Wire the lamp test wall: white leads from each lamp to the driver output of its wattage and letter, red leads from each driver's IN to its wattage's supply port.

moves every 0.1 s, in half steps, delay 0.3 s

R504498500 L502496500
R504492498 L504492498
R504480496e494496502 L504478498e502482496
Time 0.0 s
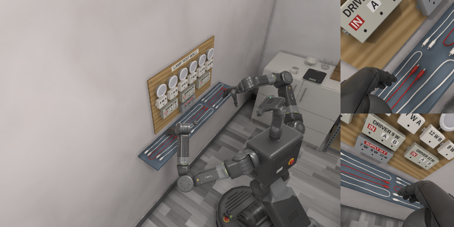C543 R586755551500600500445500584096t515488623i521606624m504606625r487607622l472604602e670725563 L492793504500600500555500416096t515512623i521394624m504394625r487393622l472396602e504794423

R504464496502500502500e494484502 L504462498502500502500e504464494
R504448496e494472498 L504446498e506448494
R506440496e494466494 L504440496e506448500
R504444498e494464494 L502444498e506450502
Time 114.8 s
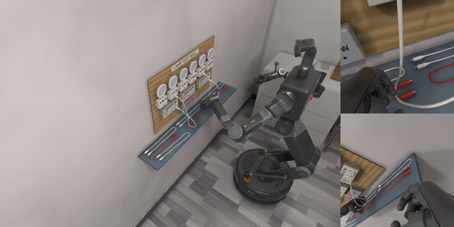C543 R665787647431506428433533567009t517530606i518564607m506544574r490541566l478539560e778797622 L558808596536590525578486439018t517476607i517430608m506456575r490460566l478461560e589779497

L506524508t501504504i501497504
L504530502502500498500i500496502
L510524492t500501501
L519512483
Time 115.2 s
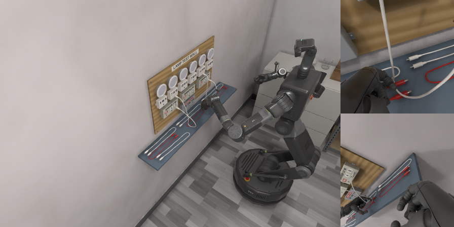C543 R666787647431506428433533567009t517530606i518564607m506544574r490541566l478539560e778797622 L560810598536590525578486439043t514493620i515413622m506456575r490460566l478461560e589781499

L527510477t500501500
L525510479
L510512492498502502500i498507501
L492514506502502504500i498509501
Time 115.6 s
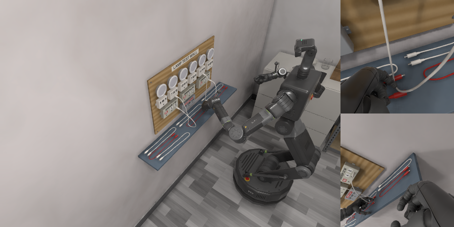C543 R666787647431506428433533567009t517530606i518564607m506544574r490541566l478539560e778797622 L562814598535589527578488439049t515495623i516405624m506456575r490460566l478461560e591782497

L481514515504500506500t499500500i498510500
L477514517504500506500t498500500i498508500
L483512511502500504500
L492510506i498498499
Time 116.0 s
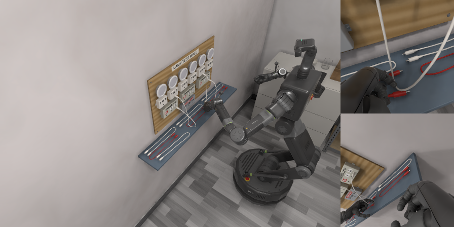C543 R666787647431506428433533567009t517530606i518564607m506544574r490541566l478539560e778797622 L564814596533590529578491438049t515496623i516407625m506456575r490460566l478461560e592782494

Li498495499
L498510500t501500500i498492499
Li498492500
L496512502498504500500t502497496i500500491
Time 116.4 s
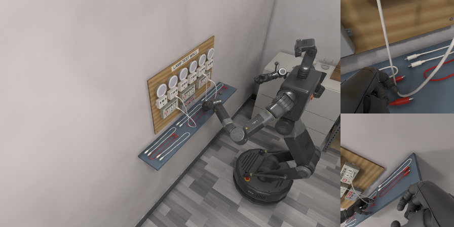C543 R666787647431506428433533567009t517530606i518564607m506544574r490541566l478539560e778797622 L561815599529590532578496438043t513495623i515419624m506456575r490460566l478461560e592783495

L494516506500512502500t501492489i501507484
L493520512502518504500t501489485i501509486
L493518514504522504500t501489488i501509493
L495514514504518504500t501489494i501509499
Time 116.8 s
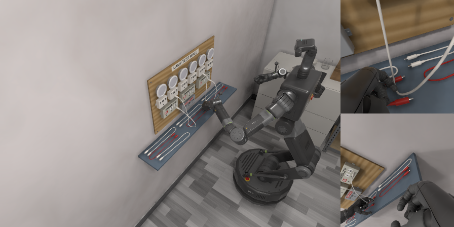C543 R666787647431506428433533567009t517530606i518564607m506544574r490541566l478539560e778797622 L561815599529590532578496437043t515495622i515416622m506456575r490460566l478461560e592783495

L498512508t501491498i501511500
L500510504t501490499i500505500
Li501504500
L498508498t499499499i501505498m500500499r500500499l500500499
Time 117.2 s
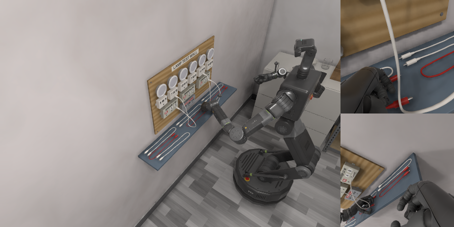C543 R665787647431506428433533567009t517530606i518564607m506544574r490541566l478539560e778797622 L560819601531591529569500428023t516481607i517428608m506456575r490460566l478461560e592784497

Lt500493497i503514494m500500497r500500497l501500497
Lt501484493i504520489
Li503516492m500500497r500500497l501499497
Lt500489497i501510497m500500497r500500497l501499497
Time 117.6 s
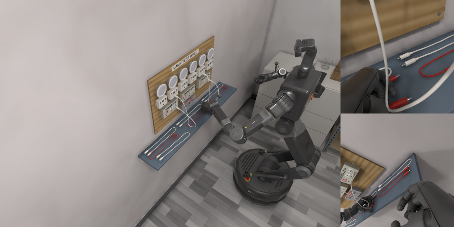C543 R666787647431506428433533567009t517530606i518564607m506544574r490541566l478539560e778797622 L560819601531591529569500427011t518472606i518435608m506457574r490460566l478461560e592784498

Lt500494498i501506499m500500497
Lt499499500i499503500m500500497r500500497l500500498
Lt499504501i495499500m500500497l500500498
Lt499507501i498497501m500500497r500499498
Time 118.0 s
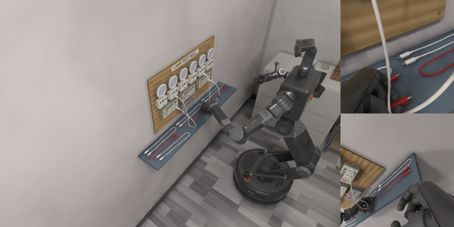C543 R666787647431506428433533567009t517530606i518564607m506544574r490541566l478539560e778797622 L560820601531591529569500427001t519467604i521445605m506456570r490460562l479460556e592784498

Lm500499500r500499501l500500501
Lt499503501i500499501m500500503r500500503l500500503
Li499493501m500500505r499500504l500500504
Lt499500501m500500505r499500504
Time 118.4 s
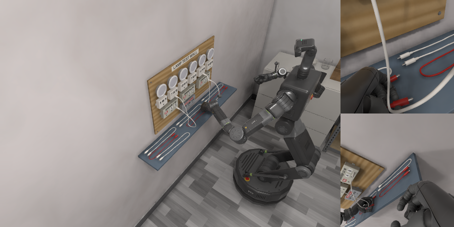C543 R666787647431506428433533567009t517530606i518564607m506544574r490541566l478539560e778797622 L560820601531591529569500427004t518469605i519444606m506456566r490460559l479460553e592784498

hold
Li499498501l500501501
Lt500499500i500501500
Lt500498500m500500497r500500498l501500499
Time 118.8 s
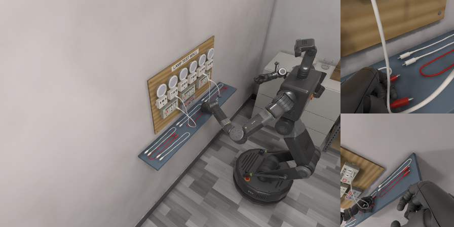C543 R666787647431506428433533567009t517530606i518564607m506544574r490541566l478539560e778797622 L560820601531591529569500427008t518470605i518439607m506456571r490459563l479460557e592784498

Lr500500497l501499497
L498506500500502500500t500500501m500500497
L500504500500508500500t499501501i499499501l500500499
L500504500500516500500t499502501m500500501
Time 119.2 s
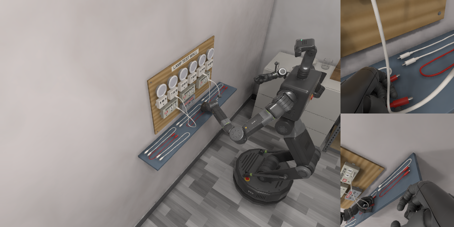C543 R666787647431506428433533567009t517530606i518564607m506544574r490541566l478539560e778797622 L560820601531591529569500427007t518469605i518438607m506456572r490459564l478461558e592784498

L500504500498520498500r500500501l500500501
L498506500498520498500m500500502l501500502
Lr500500502
L500506500500506500500i500498501m500500502
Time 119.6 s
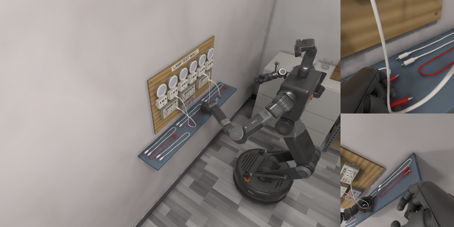C543 R666787647431506428433533567009t517530606i518564607m506544574r490541566l478539560e778797622 L560820601532591528565501424006t518469605i518438607m506456569r490459561l478460555e592784498

Lt499501501
Lr500500501l500500501
Lm500500501
Lt499497499i501510498
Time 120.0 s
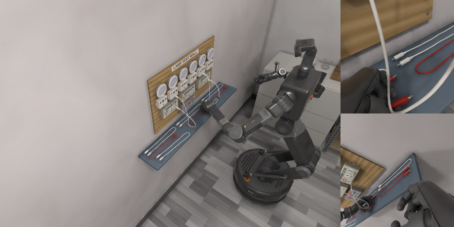C543 R666787647431506428433533567009t517530606i518564607m506544574r490541566l478539560e778797622 L560820601535590525558500418007t519470605i518438607m506456571r490459563l479460557e591783500

Lt500490496i502516494m500500498r500500498l500500499
Lt501483492i504520490m500500497r500500497l500500498
Lt501483492i503516491m500500497
Lt501482491i503516490m500500497r500500497l501499498
Li504517489m500500497l501499498
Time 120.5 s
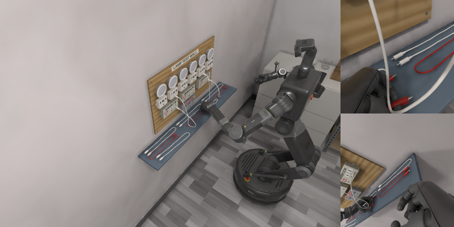C543 R666787647431506428433533567009t517530606i518564607m506544574r490541566l478539560e778797622 L560820601535591525557500418001t519467604i519445606m507456571r490459563l478460557e591783500

Lm500500497r500499497l501499498
Li504518487m500500497r500499497l500499498
hold
Lm500499497r500499498l500500498
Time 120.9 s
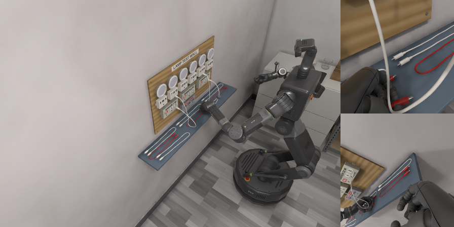C543 R666787647431506428433533567009t517530606i518564607m506544574r490541566l478539560e778797622 L560820601534590525558501418000t518466605i519445607m507456568r490459560l479459555e591783500

hold
hold
L498480500r500499499l500499499
L498456500
L498454502t502485491i504517488
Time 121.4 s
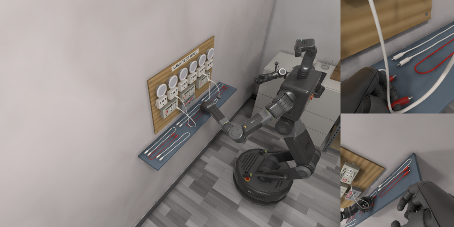C543 R666787647431506428433533567009t517530606i518564607m506544574r490541566l478539560e778797622 L560819601534590525557501418000t518465605i519445607m507456564r490458557l478459552e591783500

Lt501487493i503515491m500499499r499499499l500500499
Lt500492496i502511495
hold
Li502511494
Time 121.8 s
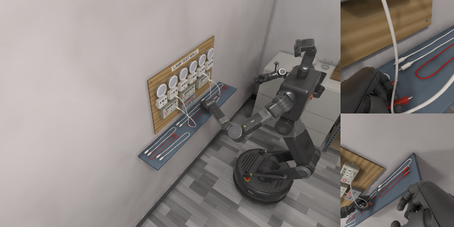C543 R665787647431506428433533567009t517530606i518564607m506544574r490541566l478539560e778797622 L559814601534591525558500418000t518465606i519445608m507455563r490457556l478458551e589781499

Lt501491495i501512493
hold
L500496494500494496500
L501492488498484490500
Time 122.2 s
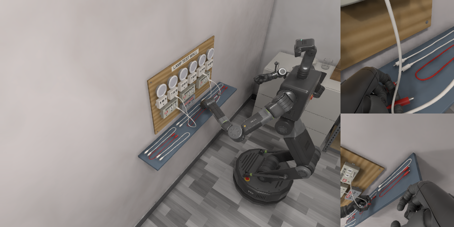C543 R665787647431506428433533567009t517530606i518564607m506544574r490541566l478539560e778797622 L560813601535591525558500418001t518466606i519446608m507454562r489456555l478458550e589781499

L501488476499470480500
L501482468499458472500
L502480460499450468500
L504478458498448466500
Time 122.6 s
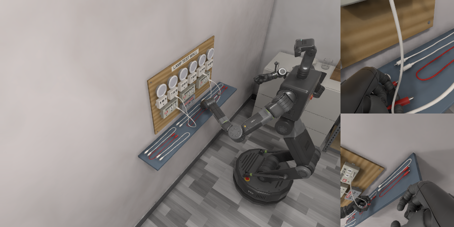C543 R665787647431506428433533567009t517530606i518564607m506544574r490541566l478539560e778797622 L560813600536590526561498421001t518466606i519446609m507454562r489456555l478458550e589781498

L504478460498446464500
L500474462498446464500
L498472466498446464500t501489495i502512493m500501501l501500501
L495470470498446464500t501490495
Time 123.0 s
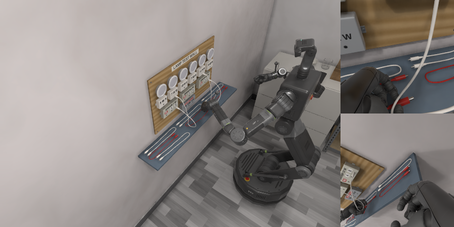C543 R666787647431506428433533567009t517530606i518564607m506544574r490541566l478539560e778797622 L561809594543582538580484443001t518466606i519446609m507454562r489456555l478458550e591780491

L493470474498446464500e499484482
L491468478500446464500
L487464479500446464500
L485462483498446464500
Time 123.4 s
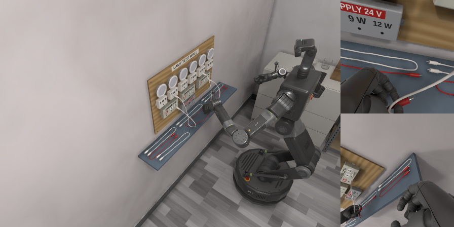C543 R666787647431506428433533567009t517530606i518564607m506544574r490541566l478539560e778797622 L561803587545571554589463475000t518466607i519446609m507455563r489456556l478458551e593777484

L483460485498446464500
L482460489498448464500t501489494
L482460489498448464500t501490495
L480462491498446464500
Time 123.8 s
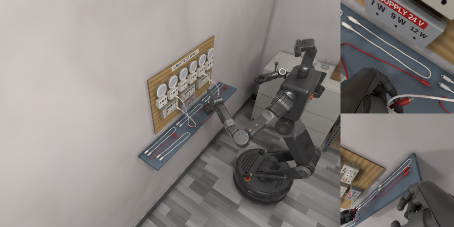C543 R666787647431506428433533567009t517530606i518564607m506544574r490541566l478539560e778797622 L558797583538562569581442507000t518466607i519446609m507455563r489456556l478458551e592775483

L476468497500448466500
L470474505499454470500
L455488522499468478500
L438504543
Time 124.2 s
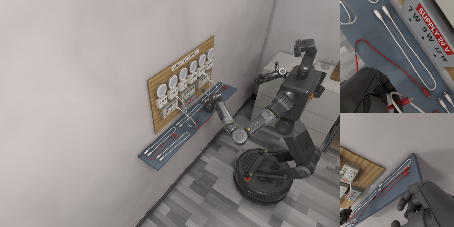C543 R666787647431506428433533567009t517530606i518564607m506544574r490541566l478539560e778797622 L554789581525555580558425533000t518466607i519446609m507455563r489456556l478458551e589774486

L434522553
L442532549t501489494
L456540536t501486493i503514491
L469546527t502484491i504516489
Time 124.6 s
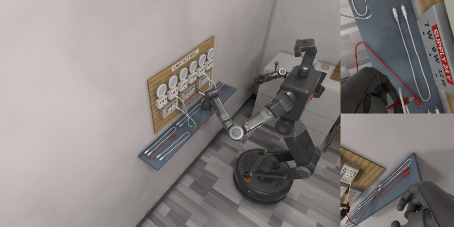C543 R666787647431506428433533567009t517530606i518564607m506544574r490541566l478539560e778797622 L546786585515552584537418544000t518466607i519446609m507455563r489456556l478458551e586774496

L481538515t502483490i504518488
Lt502481488i504519486
Lt502482490i504518488
Lt501487493i503514491m500499499l500500499
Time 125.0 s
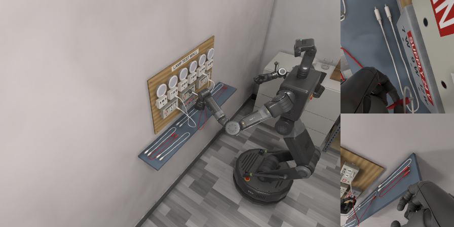C543 R665787647431506428433533567009t517530606i518564607m506544574r490541566l478539560e778797622 L537793593515552584537418544000t518466607i519446609m507455563r489456556l478458551e584775505

Lt501489495i502512493
hold
Lt501489494
Ll501500501
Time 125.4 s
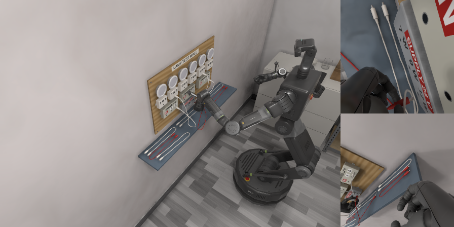C543 R665787647431506428433533567009t517530606i518564607m506544574r490541566l478539560e778797622 L535796593515552584537418544000t518466607i519446609m507455563r489456556l478458551e585776506

hold
hold
L498498502498496498500
L496496504494492494500
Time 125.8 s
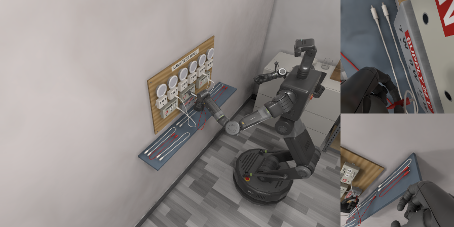C543 R665787647431506428433533567009t517530606i518564607m506544574r490541566l478539560e778797622 L535796593515552584537418544001t518466607i520446609m507454562r489456555l478458551e585776506

L494496506492490492500
L492496506494492494500
L490498508
L488498507500496500500
L490498506502494502500
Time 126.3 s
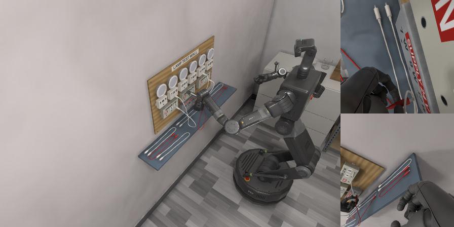C543 R665787647431506428433533567009t517530606i518564607m506544574r490541566l478539560e778797622 L535796594513554583532418548001t518466607i520446609m507454562r489456556l478458551e584775508

L492494502504490506500
L492494504504490506500t502487493i502514491m500501501
L488492507t502485491i502516489
L485492513502498502500t502483490i503517487
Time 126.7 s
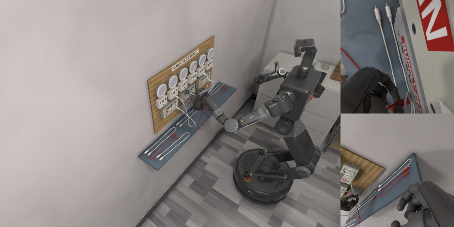C543 R665787647431506428433533567009t517530606i518564607m506544574r490541566l478539560e778797622 L533796595511554583530418549001t517466607i520446609m507454562r489456556l478458551e583774510

L483494515t503481489i504519486
L485494515t504479487i505521484
L487492513t505479487i505522483
hold
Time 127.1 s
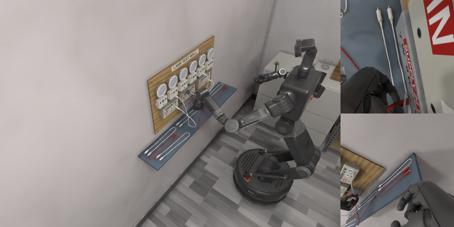C543 R666786647431506428433533567009t517530606i518564607m506544574r490541566l478539560e778797622 L532795595506553584530418550000t516466607i519446609m507455563r489456556l478458551e583775510

hold
hold
hold
L496494508
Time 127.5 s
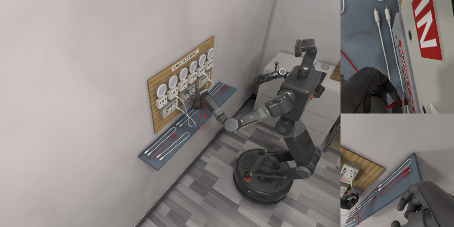C543 R666787647431506428433533567009t517530606i518564607m506544574r490541566l478539560e778797622 L530795596505553584530418550000t515465606i519446610m507455563r489456556l478458551e583774512

L500496502
L506498496
hold
hold
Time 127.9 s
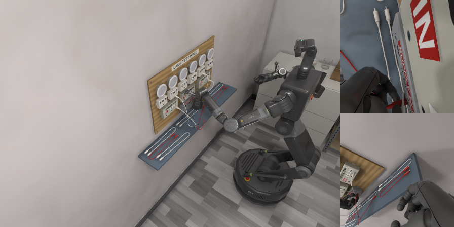C543 R666786647431506428433533567009t517530606i518564607m506544574r490541566l478539560e778797622 L530795596505553584530418550000t515465606i519446610m507455563r489456556l478458551e583774512

L504496498
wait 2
L510496492
L517496487e501498478
L521496483t503478486
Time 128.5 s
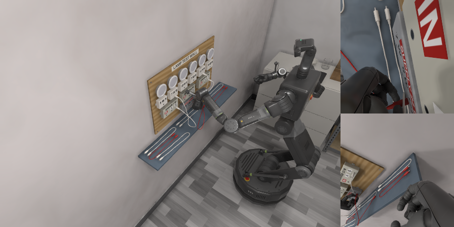C543 R665787647431506428433533567009t517530606i518564607m506544574r490541566l478539560e778797622 L531795596505553585530418549000t516465607i519446610m507455563r489456556l478458551e583775511

L525496479
L527496477
L519498481t504479487i505521484
L510502492t503484491i504517488m500499499l500500499
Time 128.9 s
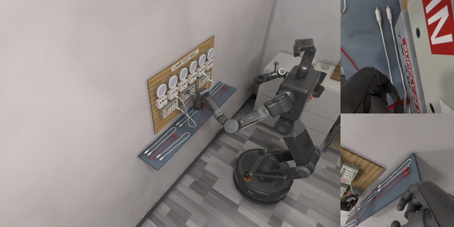C543 R665787648431506428433533567009t517530606i518564607m506544574r490541566l478539560e778797622 L532795595506553585530418549000t517466607i519446610m507455563r489456556l478458551e583774508

Lt503488494i503513492r500500499
Li503512492
hold
L500498500t502488494l501500501
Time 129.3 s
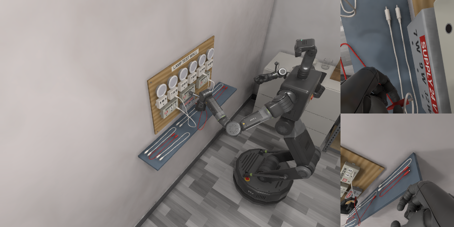C543 R666787647431506428433533567009t517530606i518564607m506544574r490541566l478539560e778797622 L536795591505553585530418549000t516466607i519447610m507455563r489456556l478458551e585775504

hold
hold
L500498500
hold
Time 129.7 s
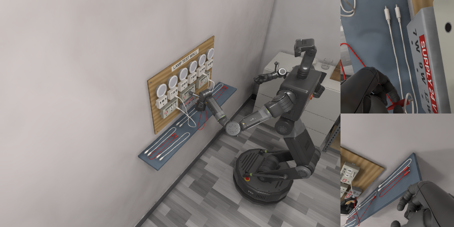C543 R665787647431506428433533567009t517530606i518564607m506544574r490541566l478539560e778797622 L536795591505553585530418549000t517466607i519447610m507454562r490456555l478458550e585775504

hold
L508496492492504494500
L519496483485508485500
L531494471475512475500
L542494466467514469500e479464515
L546490462464516464500t502487493i503513491m500501501r500500501e475450513
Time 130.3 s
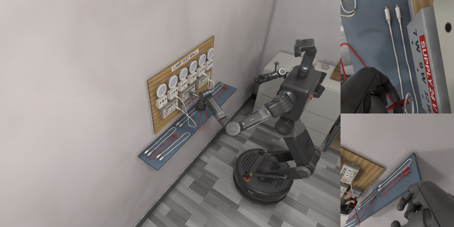C543 R665787647431506428433533567009t517530606i518564607m506544574r490541566l478539560e778797622 L537795591507554584530419550001t516466607i519447610m507454562r490456555l478458550e585775504

L546490460464516464500t503485491i504515489e473444511
L538492466469514469500t503483490i504517487e480450509
L529494475477512475500t503481489i504518486e486462507
L517496487487506485500t504479487i505520484e492476506
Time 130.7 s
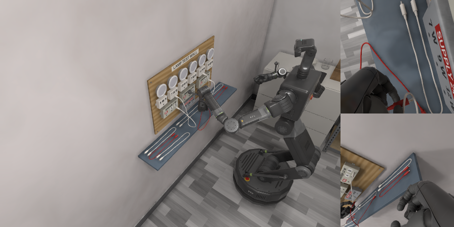C543 R665787647431506428433533567009t517530606i518564607m506544574r490541566l478539560e778797622 L545794584525566571520425563000t516466607i519447610m507455562r490456555l478458551e581769506

Lt503483490i504517487m500499499r500500499
Lt502487493i503513491l500500499
Lt502488494i503512492
hold
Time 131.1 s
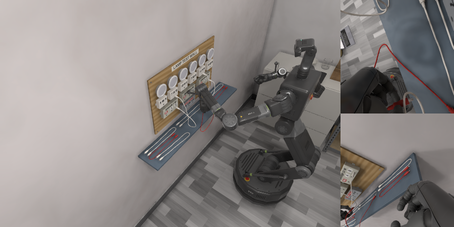C543 R665787647431506428433533567009t517530606i518564607m506544574r490541566l478539560e778797622 L551793579540570558513432573000t517466607i519447610m507455563r490456556l478458551e578761507

Ll500500501
hold
hold
hold
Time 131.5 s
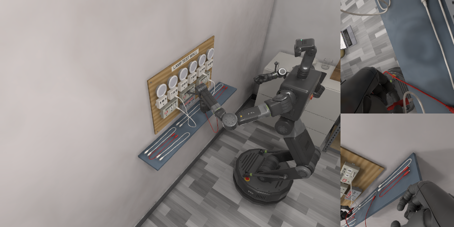C543 R665787647431506428433533567009t517530606i518564607m506544574r490541566l478539560e778797622 L551793578541571557512433573001t517466607i519447610m507454562r490457555l478458550e578761508

hold
hold
hold
hold
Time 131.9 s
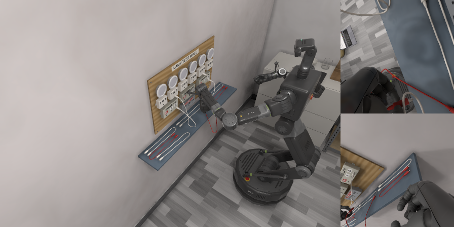C543 R665787647431506428433533567009t517530606i518564607m506544574r490541566l478539560e778797622 L551793578541571557512433573001t517466607i519447610m507454562r490457555l477458551e578761508

hold
L498502496500512504500e496490494
L498504492500526508500e495480488
L499508486497542514500e495470480
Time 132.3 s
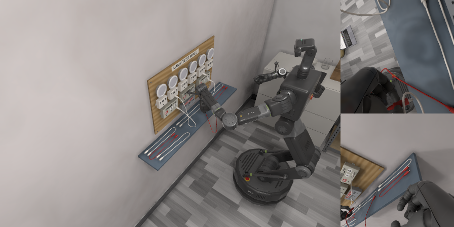C543 R665787647431506428433533567009t517530606i518564607m506544574r490541566l478539560e778797622 L551793578541571557512433573001t517466607i519447610m507454562r490457555l477458551e578761508

L499510482497550518500e493462478
L497512480497558522500e495464474
L497512478499560522500t502487493i503513491m500501501l501500500e499478474
L499510480499560520500e503490476
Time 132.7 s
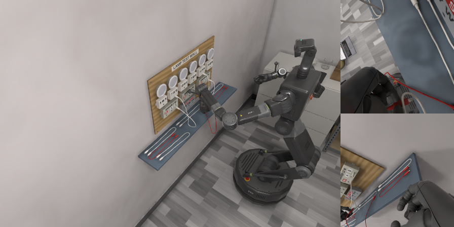C543 R665787647431506428433533567009t517530606i518564607m506544574r490541566l478539560e778797622 L551794577546573551526434571001t517466607i519447610m507454562r490457555l477458551e577758506

L499512480497560520500t503485492i504515490e505494474
L497512480497560522500t503483490i504517487
L497512480497558520500t503481489i504518486
L499508484499548516500t503479487i505520484
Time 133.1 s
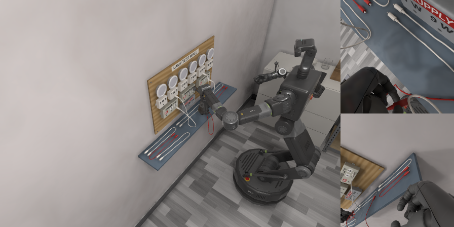C543 R665786647431506428433533567009t517530606i518564607m506544574r490541566l478539560e778797622 L551797572551580530560441555000t517466607i519447610m507455563r490457555l478458551e577753501

L501508488499536512500t503480488i504519485
L500504494500520508500t502484491i503516489m500499499
Lt502488494i503512492l500500499
hold
